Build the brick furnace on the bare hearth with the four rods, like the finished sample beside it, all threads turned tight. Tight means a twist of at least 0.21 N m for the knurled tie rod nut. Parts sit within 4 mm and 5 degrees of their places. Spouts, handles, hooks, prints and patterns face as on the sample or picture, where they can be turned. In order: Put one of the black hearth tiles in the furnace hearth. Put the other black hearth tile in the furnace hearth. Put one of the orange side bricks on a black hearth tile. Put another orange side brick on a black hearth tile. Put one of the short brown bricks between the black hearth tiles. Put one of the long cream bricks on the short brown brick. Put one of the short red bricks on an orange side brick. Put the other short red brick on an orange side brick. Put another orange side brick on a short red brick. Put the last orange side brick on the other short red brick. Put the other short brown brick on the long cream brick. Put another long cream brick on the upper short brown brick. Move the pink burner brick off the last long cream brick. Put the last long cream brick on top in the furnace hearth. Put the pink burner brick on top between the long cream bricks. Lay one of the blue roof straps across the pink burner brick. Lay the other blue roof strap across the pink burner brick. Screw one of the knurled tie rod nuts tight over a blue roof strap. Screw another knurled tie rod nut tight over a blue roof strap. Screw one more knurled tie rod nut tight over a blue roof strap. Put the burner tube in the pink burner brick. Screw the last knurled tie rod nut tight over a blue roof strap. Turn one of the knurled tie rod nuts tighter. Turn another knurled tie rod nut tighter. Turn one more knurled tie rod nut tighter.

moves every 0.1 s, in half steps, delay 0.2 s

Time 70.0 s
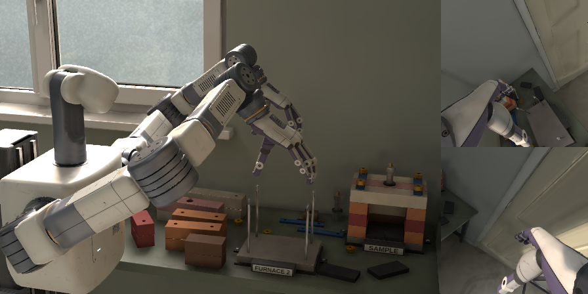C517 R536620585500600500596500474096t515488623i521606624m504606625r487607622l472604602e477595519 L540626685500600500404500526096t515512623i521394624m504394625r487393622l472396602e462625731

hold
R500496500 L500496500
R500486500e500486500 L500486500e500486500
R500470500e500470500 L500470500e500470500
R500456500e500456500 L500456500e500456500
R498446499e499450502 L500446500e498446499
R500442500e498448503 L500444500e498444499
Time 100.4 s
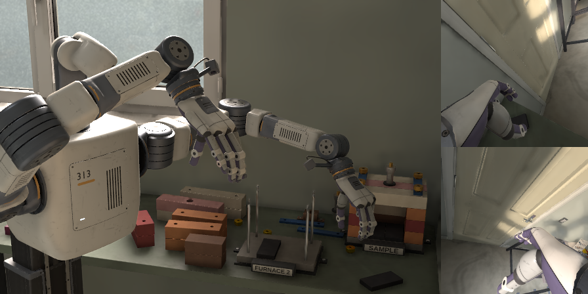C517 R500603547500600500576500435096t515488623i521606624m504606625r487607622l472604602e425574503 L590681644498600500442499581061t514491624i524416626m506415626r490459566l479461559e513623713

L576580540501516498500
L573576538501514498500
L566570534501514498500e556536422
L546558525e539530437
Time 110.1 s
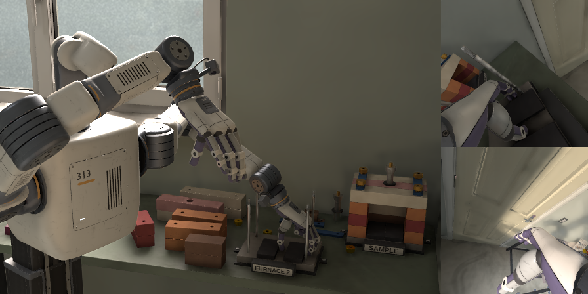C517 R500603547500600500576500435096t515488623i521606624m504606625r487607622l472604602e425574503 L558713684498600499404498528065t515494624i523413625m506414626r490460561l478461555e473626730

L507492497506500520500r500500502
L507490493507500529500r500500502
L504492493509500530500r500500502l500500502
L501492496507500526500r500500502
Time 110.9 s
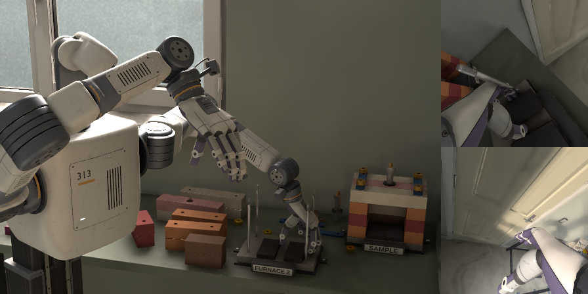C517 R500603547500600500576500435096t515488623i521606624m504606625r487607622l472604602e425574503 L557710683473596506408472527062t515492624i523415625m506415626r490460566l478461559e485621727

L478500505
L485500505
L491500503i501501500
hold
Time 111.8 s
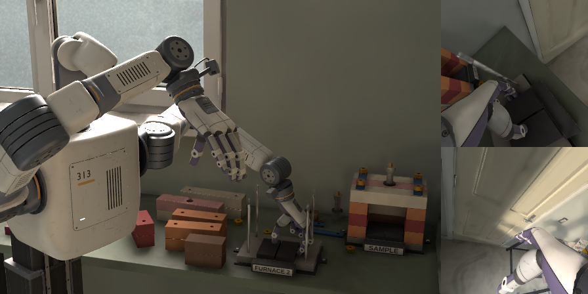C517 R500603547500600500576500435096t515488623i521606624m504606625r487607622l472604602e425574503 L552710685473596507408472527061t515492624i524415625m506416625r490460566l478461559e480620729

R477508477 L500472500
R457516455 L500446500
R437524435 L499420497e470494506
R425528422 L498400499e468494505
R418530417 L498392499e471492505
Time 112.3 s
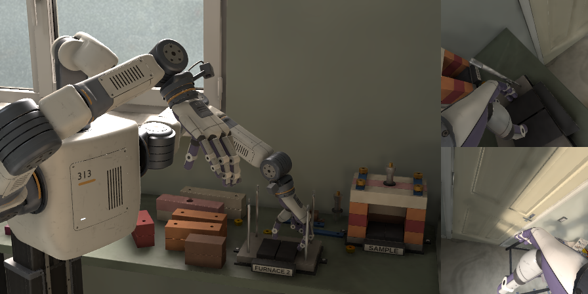C517 R496604543500600500576500435096t515488623i521606624m504606625r487607622l472604602e421576499 L552705685473596507408472527061t515492624i523415625m506415626r490460566l478461559e478619729

R417530419 L500390500e479488503
R417532419 L500390500e487494501
R419532419 L502392501e496492499
R419532416 L502390501e500496500
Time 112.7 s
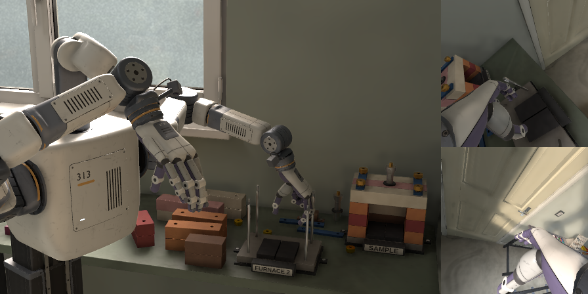C517 R480610527500600500576500435096t515488623i521606624m504606625r487607622l472604602e403584487 L551684684473596507408473526061t515492624i523415625m506416626r490460566l478461559e472618730

R418532417 L500392500
R418532417 L500396500
R419532419 L500416500
R418532417 L503438499
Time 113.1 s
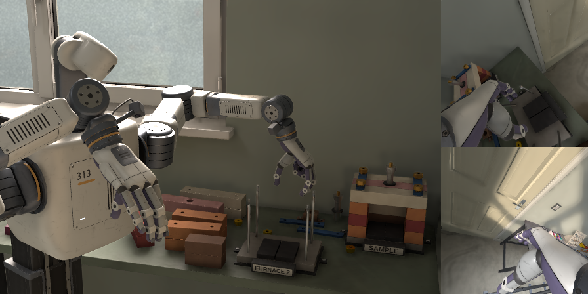C517 R464617510500600500576500435096t515488623i521606624m504606625r487607622l472604602e380596480 L552662685473596506408473527061t515492624i523415625m506416626r490460566l478461559e471617730

R419532419 L501464498
R418532417 L500484500
R419530419
R422528422
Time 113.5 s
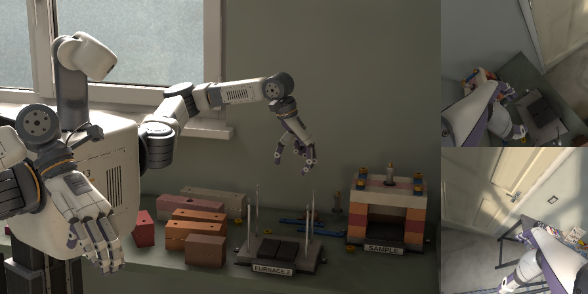C517 R448623493500600500576500435096t515488623i521606624m504606625r487607622l472604602e357609482 L552649684473596507408472527061t515492624i523415625m506416626r490460566l478461559e474615730

R434526433
R449520450
R471512471
R489504488
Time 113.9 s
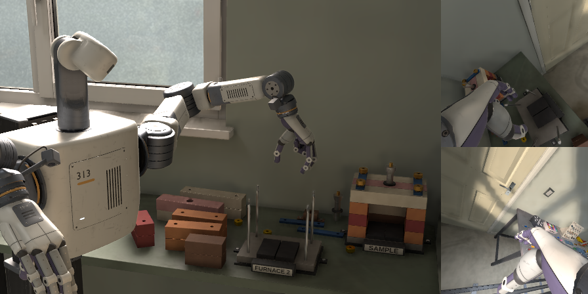C517 R432629478500600500576500435096t515488623i521606624m504606625r487607622l472604602e339618490 L551648684473596506408472527061t515492624i523415625m506416626r490460566l478461559e474615730

hold
hold
R500500500
hold
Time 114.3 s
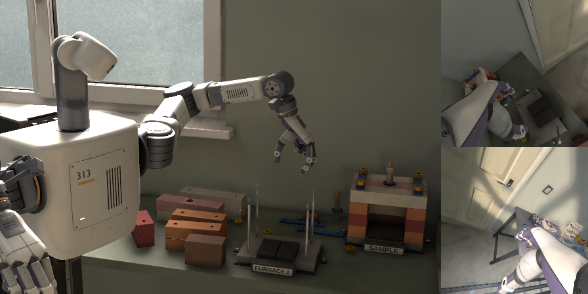C517 R428631474500600500576500435096t515488623i521606624m504606625r487607622l472604602e336620493 L552648684473596507408472527061t515492624i523415625m506416626r490460566l478461559e474615730

B500500504
B500500512
B500500520
B500500528
B500500536
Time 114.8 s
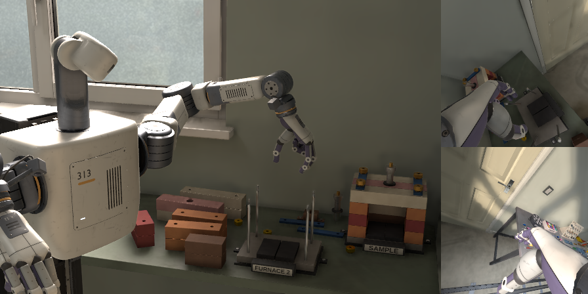C517 R430631474500600500577500436096t515488623i521606624m504606625r487607622l472604602e338620492 L550648686473596506407472525061t515492624i523415625m506416626r490460566l478461559e472615731

B500500543
B500500550
B500500557
B500500562
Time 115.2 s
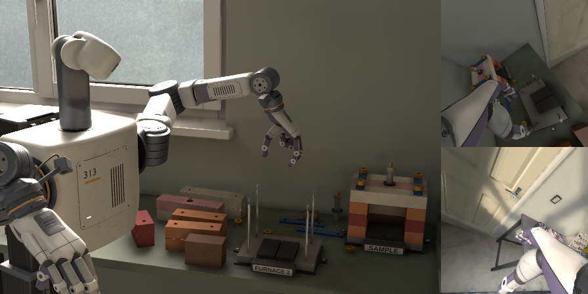C517 R445631477500600500583500444096t515488623i521606624m504606625r487607622l472604602e351620485 L542648701472596503405472516061t515492624i523415625m506416626r490460566l478461559e460615736

B500500567
B500500572
B500500576
B500500579
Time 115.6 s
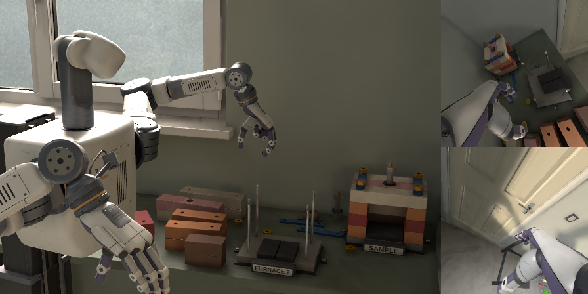C517 R470631486500600500592500461096t515488623i521606624m504606625r487607622l472604602e376620476 L524648723472596498404472498061t515492624i523415625m506416626r490460566l478461559e437615743

B500500582
B500500584
B500500585
B500500583
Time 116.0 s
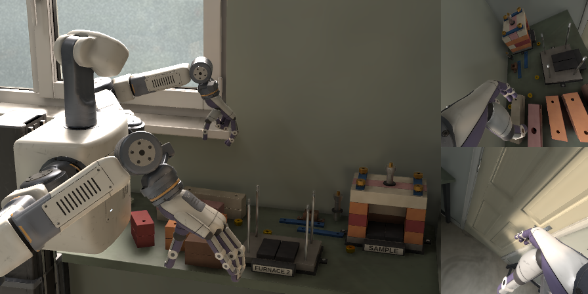C517 R494631501500600500598500480096t515488623i521606624m504606625r487607622l472604602e409620472 L500648744473596493406472478061t515492624i523415625m506416626r490460566l478461559e406615746

B500500583
B500500580
B500500576
B500500574
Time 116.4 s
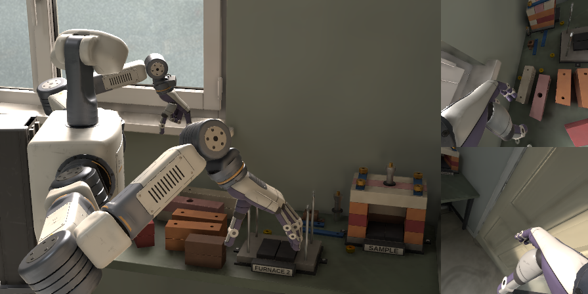C517 R523631529500600500600500509096t515488623i521606624m504606625r487607622l472604602e445620476 L460648764477596485416472453061t515492624i523415625m506416626r490460566l478461559e373615741

B500500569
B500500564
B500500558
B500500553
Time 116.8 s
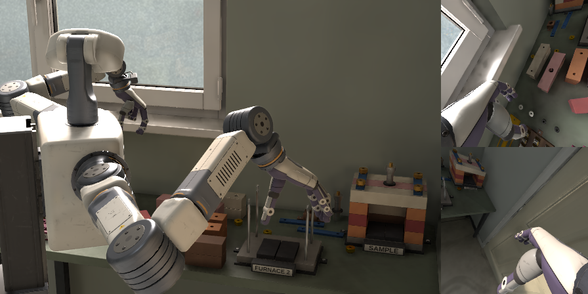C517 R538631553500600500596500528096t515488623i521606624m504606625r487607622l472604602e475620487 L429648771480596481427472437061t515492624i523415625m506416626r490460566l478461559e346615729

B500500546
B500500539
B500500531
B500500524
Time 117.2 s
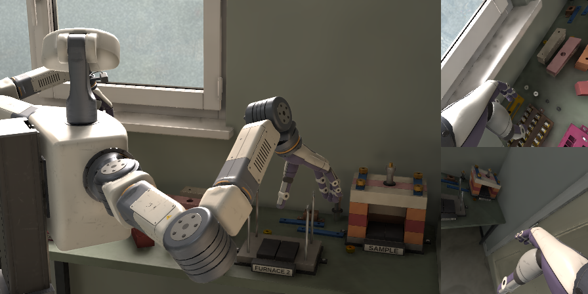C517 R547631576500600500590500544096t515488623i521606624m504606625r487607622l472604602e495620499 L402648772484596478439472426061t515492624i523415625m506416626r490460566l478461559e328615717

B500500515
B500500507
hold
hold
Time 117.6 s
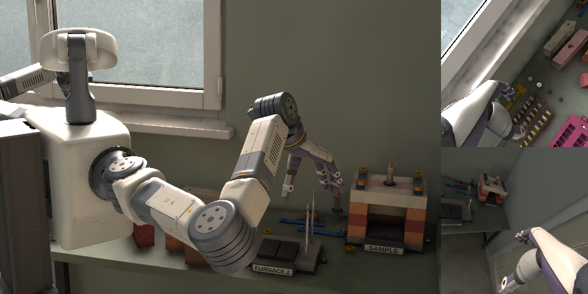C517 R549631588500600500586500552096t515488623i521606624m504606625r487607622l472604602e503620506 L388648771485596476446472421061t515492624i523415625m506416626r490460566l478461559e321615711

L509504494500508500500m500499500
L519510486501516498500
L534516477502526497500
L543518471502534497500
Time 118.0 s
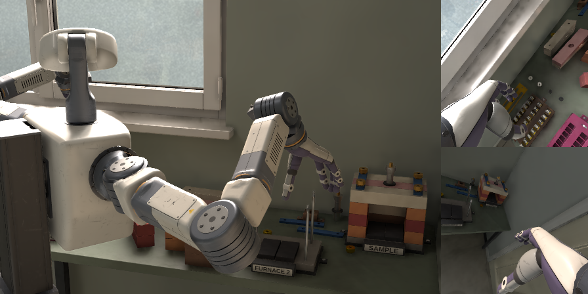C517 R550631589500600500585500552096t515488623i521606624m504606625r487607622l472604602e504620506 L388648770485596477445472421061t515492624i523415625m506415626r490460566l478461559e320615710

L548522467502540497500
L548524467502540497500
L548524467502540497500
L549524465502540497500
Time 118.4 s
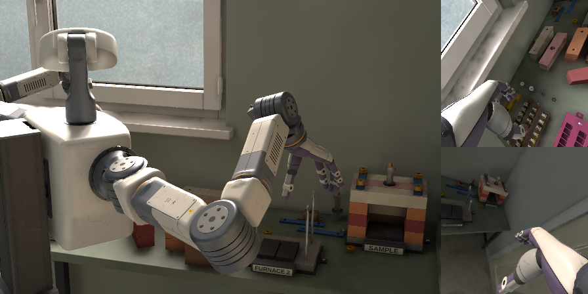C517 R550631589500600500585500552096t515488623i521606624m504606625r487607622l472604602e504620506 L394651766483597481431474432062t515492624i523415625m506415626r490460566l478461559e321616712

L548522467502540497500
L548522467501540496500e512512522
L549522465499540494500e514518526
L549524465499540494500e516514527
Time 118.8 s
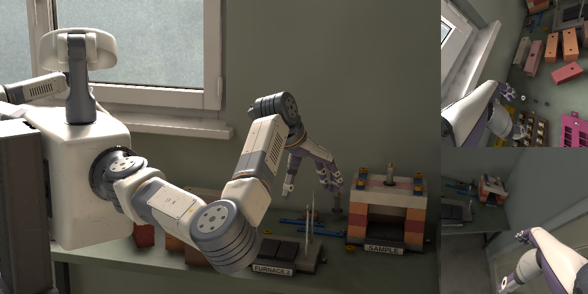C517 R550631589500600500585500552096t515488623i521606624m504606625r487607622l472604602e504620506 L404656759480597488415477453062t515492624i523415625m506415626r490460566l478461559e323618715

L548524467501540496500
L547524469501540496500
L548522467499540494500
L548524467498540496500
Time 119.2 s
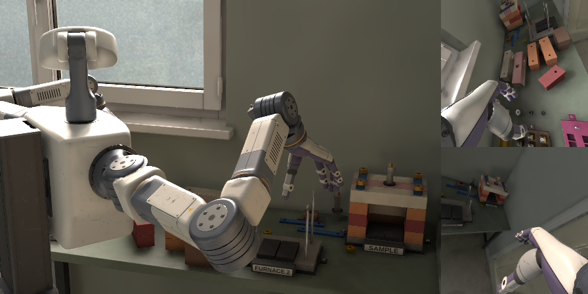C517 R550631589500600500585500552096t515488623i521606624m504606625r487607622l472604602e503620506 L415661752481598494404480482062t515492624i523415625m506415626r490460566l478461559e326620721

L545524467498538496500
L546524466498540496500
L548522467499540494500
L548522467498540496500
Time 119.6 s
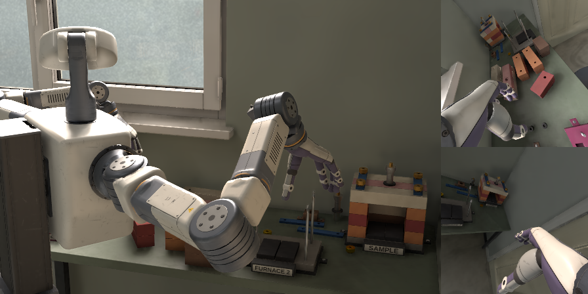C517 R550631589500600500585500552096t515488623i521606624m504606625r487607622l472604602e503620506 L424666746482598498402482510062t515492624i523415625m506415626r490460566l478461559e332620728

L548524467496540495500
L547524469498538496500
L545524467499540494500
L545522467499540494500
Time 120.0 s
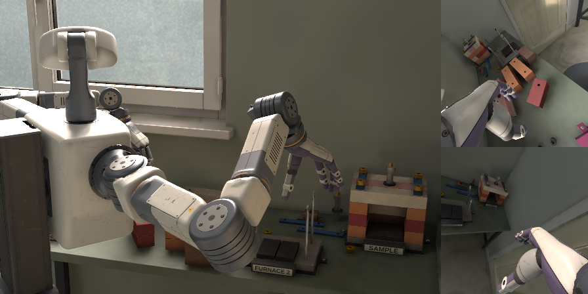C517 R550631589500600500585500552096t515488623i521606624m504606625r487607622l472604602e503620506 L434671739485599502408486537062t515492624i523415625m506415626r490460566l478461559e340621736

L546522466499540494500
L548522467498538496500
L548524467498540496500
L547524469498540496500
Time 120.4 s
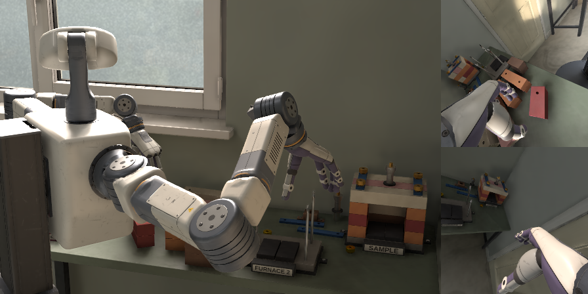C517 R550631589500600500585500552096t515488623i521606624m504606625r487607622l472604602e503620506 L443675733489599504421489561062t515492624i523415625m506415626r490460566l478461559e350622744

L547524469498540496500
L548524467498540496500
L547522469498540496500
L547522469498540496500
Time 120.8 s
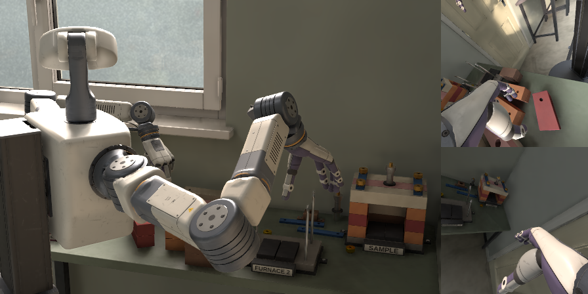C517 R550631589500600500585500552096t515488623i521606624m504606625r487607622l472604602e503620506 L453680726493600505441492580062t515492624i523415625m506415626r490460566l478461559e364625751

L547522469497538498500
L547524469495540497500
L547524469495540497500
L548524467497540498500e587512507
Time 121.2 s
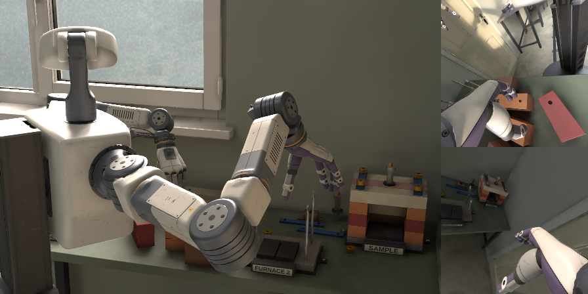C517 R550631589500600500585500552096t515488623i521606624m504606625r487607622l472604602e503620506 L463685720497600505465494593062t515492624i523415625m506415626r490460566l478461559e380628755

L548522467497540498500e587510502
L549522470497540498500e586516497
L546522470496538499500
L542524472497534501500
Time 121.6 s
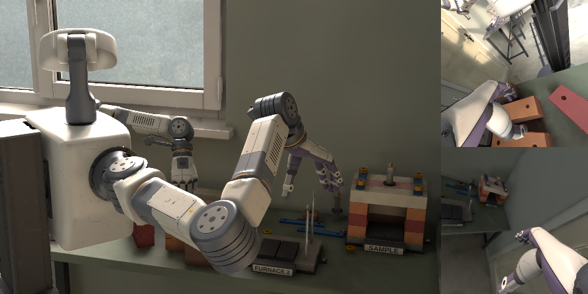C517 R550631589500600500585500552096t515488623i521606624m504606625r487607622l472604602e504621506 L471689714499600503489497599062t515492624i523415625m506415626r490460566l478461559e397631757

L529526481498524499500
L517528489498514499500
L505520496
L500508500
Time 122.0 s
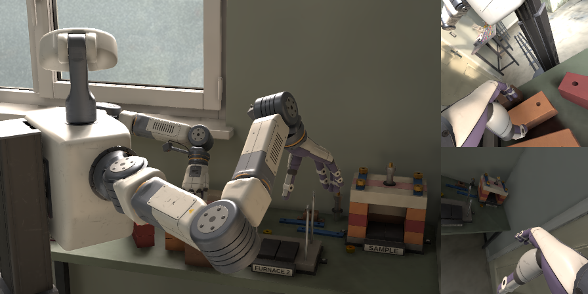C517 R550631589500600500585500552096t515488623i521606624m504606625r487607622l472604602e504620506 L481694708500600500515500599062t515492624i523415625m506415626r490460566l478461559e412635755

hold
hold
hold
L498512499
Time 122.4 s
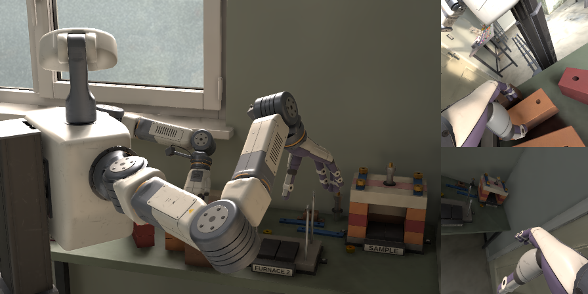C517 R550631589500600500585500552096t515488623i521606624m504606625r487607622l472604602e504620506 L481697707500600500518500598062t515492624i523415625m506415626r490460566l478461559e413637754

L498526499
L498534499502500501500
L500534500
L500532500
L500528500
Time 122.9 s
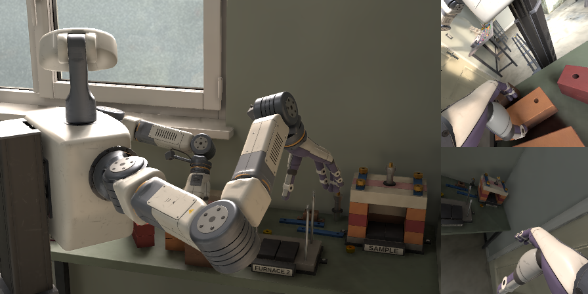C517 R550631589500600500585500552096t515488623i521606624m504606625r487607622l472604602e504620506 L481701707500600500518500598062t515492624i523415625m506415626r490460566l478461559e413639754

hold
L500506500
hold
hold
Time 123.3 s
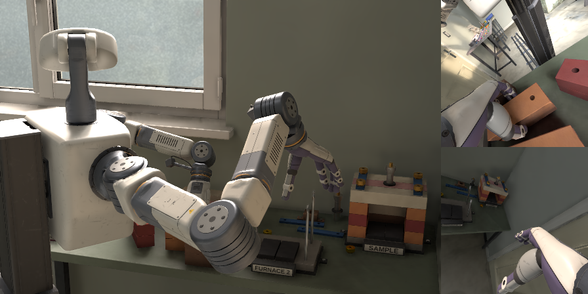C517 R550631589500600500585500552096t515488623i521606624m504606625r487607622l472604602e504620506 L481706707500600500518500598062t515492624i523415625m506415626r490460566l478461559e414641753

hold
Lt500494500i500505500m500505500
hold
Li500505500m500505500
Lt500496500i500505500m500505500
Lt500501500i500505500m500506500
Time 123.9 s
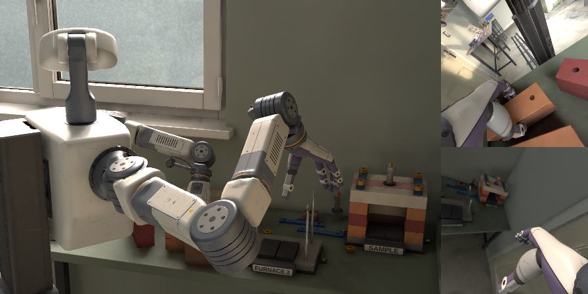C517 R550631589500600500585500552096t515488623i521606624m504606625r487607622l472604602e504620506 L481706707500600500518500598054t515488624i523419625m506418626r490460566l478461559e414641753

Lt500493500i500503500m500504499
Lt501476496i499509498m500510497r500500498l501500498
Lt503460490i499516497m500515495r500500497
L502490501500498500500t504458487i499519496m499518494l501500497
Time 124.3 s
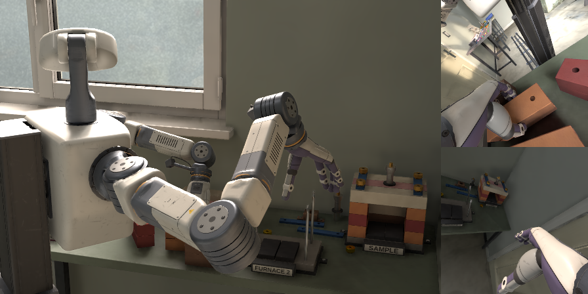C517 R550631589500600500585500552096t515488623i521606624m504606625r487607622l472604602e504620506 L481706707500600500518500598051t515488624i523422626m506422626r490460566l478461559e414641753

L503470499t504458486i498522495m499521493r500500497e497480505
L508450498500492500500m499522493r500500497l500500498
L519436496500482500500r500500497l500500498
L530428494500472500500r500500497l500500498
